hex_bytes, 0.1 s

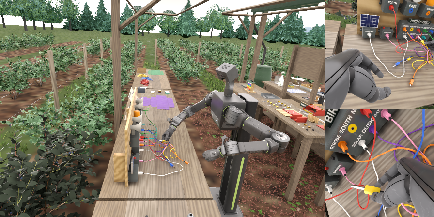R 55 813 1458, -18 24 -95, -59 75 30, 1, tips 11 29 104, 14 49 106, 6 38 52, -9 36 47, -18 35 43. L 316 718 1131, 1 66 75, 97 -18 15, 11, tips 13 -22 104, 13 -56 105, 5 -36 62, -8 -33 55, -18 -33 50. Base. Camera 1739, 2 35 94, 100 -5 0

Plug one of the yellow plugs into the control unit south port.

86986B8127D78C58FDFFF800800800800800800800800800800800800800800800800800800800800800DAE800800800800800800800800800800800800800800800800800800
